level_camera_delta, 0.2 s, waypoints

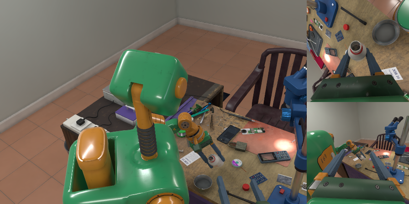R 157 670 533, -3 10 99, 97 25 1, 80. L 165 947 865, 51 85 -14, -86 49 -12, 44. Camera 1018, -5 59 81, 100 9 0

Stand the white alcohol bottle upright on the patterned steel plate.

R500500500500500500500 L495495510491485506497
